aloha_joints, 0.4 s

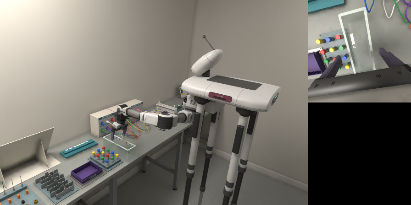R joints -96 101 93 105 82 74 172, 636 343 153, 18 1 -98, -1 -100 -1, 109. Torso joints 674. Base. Camera -398 1359 966, 55 -76 -35, -80 -60 6
[-1.680, 1.770, 1.626, 1.831, 1.430, 1.291, 3.007, 0.99, 0.674, 0.000, 0.000, 0.000]

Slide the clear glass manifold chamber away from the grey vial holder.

[-1.664, 1.698, 1.722, 1.832, 1.524, 1.220, 2.989, 0.92, 0.674, 0.000, 0.000, 0.000]
